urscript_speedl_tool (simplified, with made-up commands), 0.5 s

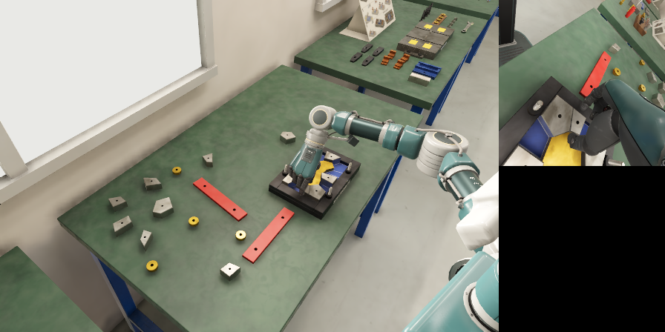R 197 800 750, 4 100 7, -52 8 -85, 28, tips 15 17 124, 15 76 125, 6 44 74, -10 41 64, -22 39 59. Base. Camera 1696, 2 69 72, 100 -2 0

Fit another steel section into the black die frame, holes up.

speedl(in_tool([-0.003, 0.019, -0.063, 0.00, -0.01, -0.09]), a=5)
rq_move(178)
set_thumb([0.000, 0.000, 0.000])
set_index([0.000, 0.004, 0.000])
set_middle([0.000, 0.000, 0.000])
set_ring([0.000, 0.000, 0.000])
set_little([0.000, 0.000, 0.000])
set_base([0.000, 0.000, 0.000])
